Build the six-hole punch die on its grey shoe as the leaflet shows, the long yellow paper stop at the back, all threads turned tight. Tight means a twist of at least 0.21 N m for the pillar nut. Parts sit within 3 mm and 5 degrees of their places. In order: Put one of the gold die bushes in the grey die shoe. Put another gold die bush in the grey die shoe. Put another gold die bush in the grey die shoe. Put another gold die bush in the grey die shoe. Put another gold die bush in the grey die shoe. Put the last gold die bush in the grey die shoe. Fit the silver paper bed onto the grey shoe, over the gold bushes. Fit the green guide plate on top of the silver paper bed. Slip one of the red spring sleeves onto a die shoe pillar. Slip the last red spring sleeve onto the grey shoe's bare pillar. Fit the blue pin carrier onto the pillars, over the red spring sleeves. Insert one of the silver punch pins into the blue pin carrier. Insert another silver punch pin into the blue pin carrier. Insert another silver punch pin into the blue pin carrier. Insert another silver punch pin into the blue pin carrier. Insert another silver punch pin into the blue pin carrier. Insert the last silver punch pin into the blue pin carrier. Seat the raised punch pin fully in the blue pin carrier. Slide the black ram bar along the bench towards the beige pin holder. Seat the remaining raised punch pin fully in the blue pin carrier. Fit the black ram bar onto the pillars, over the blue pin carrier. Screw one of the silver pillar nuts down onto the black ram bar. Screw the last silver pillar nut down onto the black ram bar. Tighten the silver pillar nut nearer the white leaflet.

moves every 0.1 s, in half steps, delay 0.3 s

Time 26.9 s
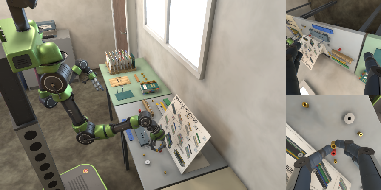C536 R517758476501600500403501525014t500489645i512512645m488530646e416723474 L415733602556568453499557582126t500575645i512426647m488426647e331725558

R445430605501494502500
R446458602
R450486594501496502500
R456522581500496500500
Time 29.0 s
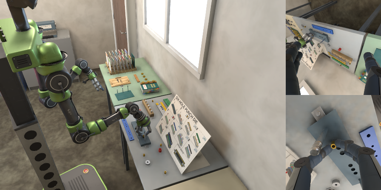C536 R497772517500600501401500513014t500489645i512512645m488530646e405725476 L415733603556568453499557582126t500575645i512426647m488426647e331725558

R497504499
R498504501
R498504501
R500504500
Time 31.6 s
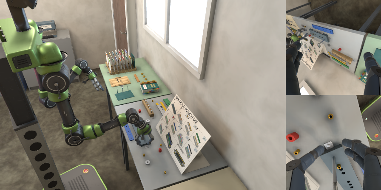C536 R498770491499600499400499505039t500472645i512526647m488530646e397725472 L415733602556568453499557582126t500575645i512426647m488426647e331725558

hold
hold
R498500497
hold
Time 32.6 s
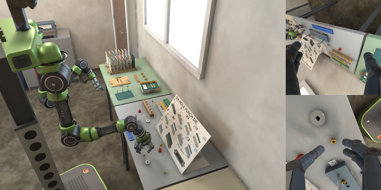C536 R497773482500600500401500511037t500473645i512526647m488527646e395725471 L415733602556568453499557582126t500575645i512426647m488426647e331725558

R497514499t500504499i500497499m500497499
R499508498t500501500i500499500m500499500
R499504498t500504499i500497499m500497499
Rt500500501i500499501m500498501
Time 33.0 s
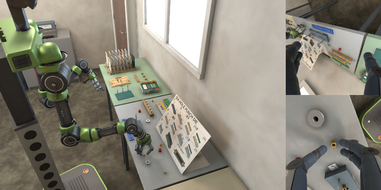C536 R497777482500600500401500511025t500478645i512521647m488521646e394725471 L415733602556568453499557582126t500575645i512426647m488426647e331725558

Rt500502500i500499500m500499500
Rt500499501i500500501m500500501
hold
Rt500502501i500496499m500502500
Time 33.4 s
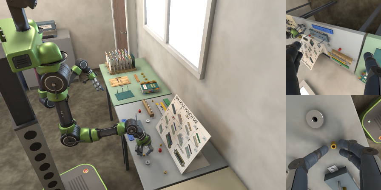C536 R497778481500600500401500511021t500481645i512519646m488519646e394725471 L415733602556568453499557582126t500575645i512426647m488426647e331725558

Rt500502501
Ri500496499
Rt500502500i500496499m500502500
Rt500503500i500496499m500502500
Rt500503500i500496499m500502500
Rt500503500i500496499m500502500
Rt500504499m500503500
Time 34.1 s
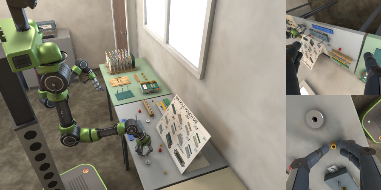C536 R497778481500600500401500511018t500483646i512515646m488521646e394725471 L415733602556568453499557582126t500575645i512426647m488426647e331725558

Rt500504499i500496499
Rt500504499m500503500
Rt500504499i500496498m500503500
Rt500504499m500503500
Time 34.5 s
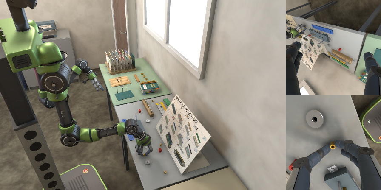C536 R497778481500600500401500511014t500486646i512511645m488523647e394725471 L415733602556568453499557582126t500575645i512426647m488426647e331725558

Rt500505498m500503500
Rm500503500
R497496499t500505498m500503500
R498478501
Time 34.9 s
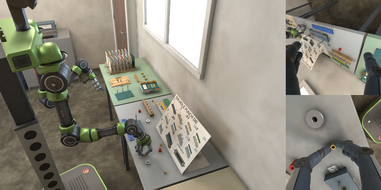C536 R497778481500600500401500511014t500488646i512510644m488527647e394725471 L415733602556568453499557582126t500575645i512426647m488426647e331725558

R498456501
R499424510
R497402521
R495388541
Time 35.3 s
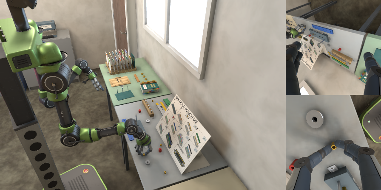C536 R497777481500600500401500511014t500489645i512511645m488530647e394725471 L415733602556568453499557582126t500575645i512426647m488426647e331725558

R492386559500502500500
R493394580
R491410595
R490436605501502502500
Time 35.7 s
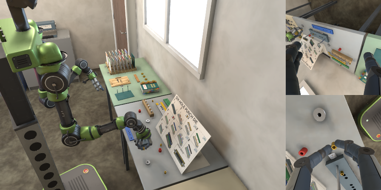C536 R497762486500600500401500511014t500489645i512511645m488530647e397725472 L415733602556568453499557582126t500575645i512426647m488426647e331725558

R489462608
R491494602
R491522592
R493554580
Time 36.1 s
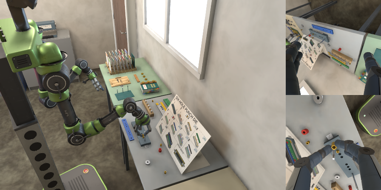C536 R496749498500600499401500512014t500489645i512511645m488530647e403725474 L415733602556568453499557582126t500575645i512426647m488426647e331725558

R493580565500502500500
R495598548
R496604531
R496592517
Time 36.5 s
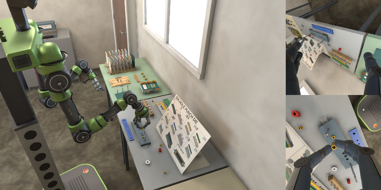C536 R495751514500600500401500512014t500489645i512511645m488530647e407725477 L415733603556568453499557582126t500575645i512426647m488426647e331725558

R497570507502500499500
R498542501
R497522499
hold
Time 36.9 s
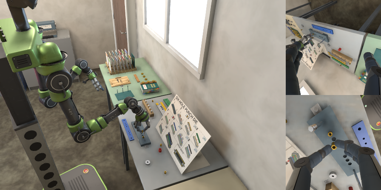C536 R495767521500600499401500513014t500489645i512511645m488530647e406725477 L415733603556568453499557582126t500575645i512426647m488426647e331725558

hold
hold
R499498498
R500498496502500499500
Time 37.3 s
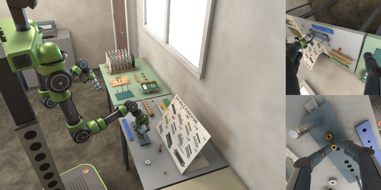C536 R495772521500600500401500513014t500489645i512511645m488530647e405725477 L415733602556568453499557582126t500575645i512426647m488426647e331725558

R499500494503500498500
R497502492505500497500
R500504496
R501504497
R500504500
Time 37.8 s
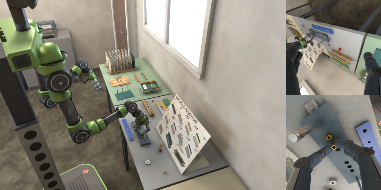C536 R495773521500600501401500513014t500489645i512511645m488530647e404725476 L415733603556568453499557582126t500575645i512426647m488426647e331725558

R498504501
R498504501
R498504501
hold
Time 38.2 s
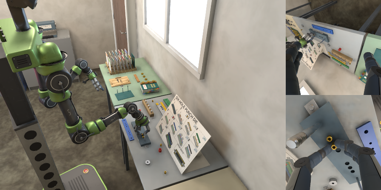C536 R495773520501600502401501513014t500489645i512511645m488530647e404725476 L415733603556568453499557582126t500575645i512426647m488426647e331725558

hold
R499500498
hold
hold
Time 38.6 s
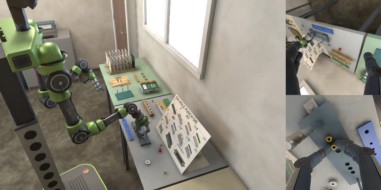C536 R495774521501600502401501513014t500489645i512511645m488530647e404725476 L415733603556568453499557582126t500575645i512426647m488426647e331725558

hold
Rt500500501i500497499m500502500
R499500498t500500501i500499500m500501500
Rt500499500i500501500
R499498498t500498499i500502500m500502500
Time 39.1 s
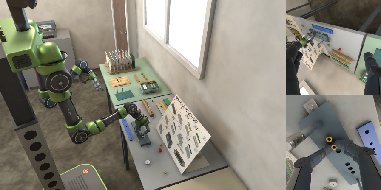C536 R495774520501600502401501513014t500489645i512511645m488530647e404725476 L415733603556568453499557582126t500575645i512426647m488426647e331725558

R499480498t500496499i500503500m500503500
R499456498500502500500t500495500i500504500m500505500
R502426492500504500500t500485500i500511501m500508500
R506408482500508500500i500511501m500504500
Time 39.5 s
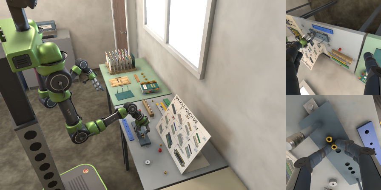C536 R495774520501600502401501513018t500488646i512513645m488532647e404725476 L415733603556568453499557582126t500575645i512426647m488426647e331725558

R515402463501510502500i500510501m500501500
R526406444499510503500m500496500
R538422420498512501500m500494500
R545438402498512501500m500493500
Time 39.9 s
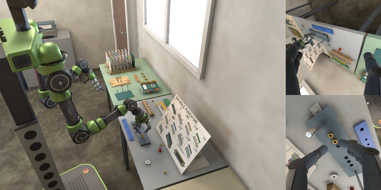C536 R495765519502600502401501515036t500476646i512521646m488538647e405725476 L415733603556568453499557582126t500575645i512426647m488426647e331725558

R551458388498512501500m500492500
R554474379498512501500
R557492375498512501500
R558504374497514499500
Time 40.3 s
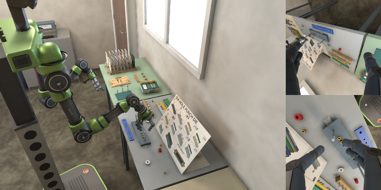C536 R501752509501600502402500521040t500472645i512526646m488533647e409724477 L415733603556568453499557582126t500575645i512426647m488426647e331725558

R557516375497514499500
R556526378499514498500
R554536379499512498500
R553544380499512498500
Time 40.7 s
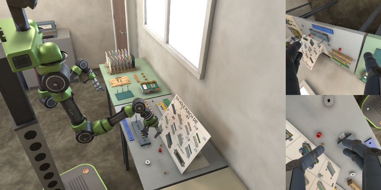C536 R511750487500600501404500529038t500472645i512526646m488528647e415723475 L415733602556568453499557582126t500575645i512426647m488426647e331725558

R553552385497512499500
R549560389497512499500
R545568402497512499500
R536572418499512498500
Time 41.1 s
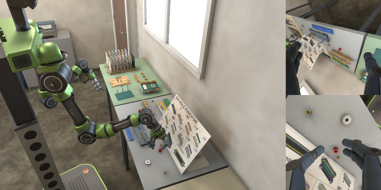C536 R519754470500600501406500535038t500472645i512526646m488527647e419723473 L415733602556568453499557582126t500575645i512426647m488426647e331725558

R523568443499510498500
R514556465
R504536483
R501518494500502500500
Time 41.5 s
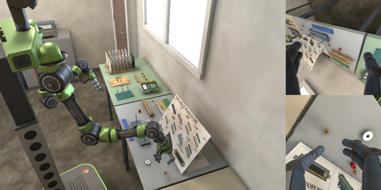C536 R527767452500600501409500542038t500472645i512526646m488527647e426721468 L415733602556568453499557582126t500575645i512426647m488426647e331725558

hold
hold
hold
hold
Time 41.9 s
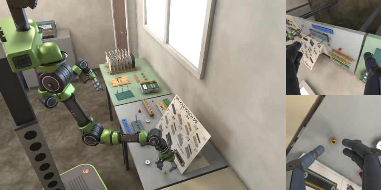C536 R529773449500600500410500543038t500472645i512526646m488527647e427720468 L415733602556568453499557582126t500575645i512426647m488426647e331725558

R497508502t500505500i500496500m500495500
R497516502
R497524502m500495500
R498522501t500505500i500496500m500495500
R500518500i500496500m500496500
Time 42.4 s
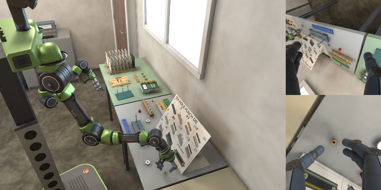C536 R529773449500600500410500544036t500473645i512526646m488527647e427720468 L415733602556568453499557582126t500575645i512426647m488426647e331725558

R498514501t500503499i500499500m500498499
R500508500499500498500t500501500i500498500m500498500
Rt500502499i500499500m500498499
R497500499t500504499i500498499m500497499
